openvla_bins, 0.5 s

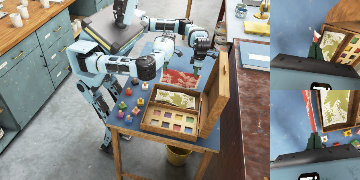R 191 -137 1389, 0 74 67, -27 65 -71, 2. L 374 -99 1348, -1 75 67, -27 64 -72, 2. Base. Camera 996, 0 -74 -67

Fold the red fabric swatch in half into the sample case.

126 144 132 130 128 128 8 126 144 132 130 129 127 8 128 128 128
